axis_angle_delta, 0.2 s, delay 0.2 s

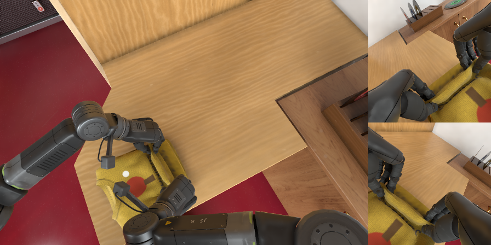R 392 25 873, 10 19 -98, 81 -58 -3, 3, tips 15 36 125, 21 54 127, 2 53 127, -13 48 123, -28 49 110. L 482 111 874, -20 -8 -98, -50 86 3, 3, tips 15 -35 125, 21 -53 126, 4 -53 126, -13 -47 122, -28 -49 110. Base. Camera 361 -37 1532, 32 11 -94, 22 -97 -3

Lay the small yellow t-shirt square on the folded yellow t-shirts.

right position: 0.0 -0.1 0.1; rotation: 0.77 0.55 -0.31 0.9; gripper: 0.0; thumb: 0.4 3.4 -1.6; index: -0.1 -2.0 -0.9; middle: 0.3 -1.2 -0.6; ring: 0.0 -0.2 -0.1; little: 0.0 0.0 0.0
left position: 0.1 0.0 0.1; rotation: 0.79 0.62 0.00 1.1; gripper: 0.0; thumb: 0.3 -3.4 -1.6; index: -0.2 2.1 -0.9; middle: 0.1 1.0 -0.5; ring: 0.0 0.1 0.0; little: 0.0 0.0 0.0
base: 0.0 0.0 0.0
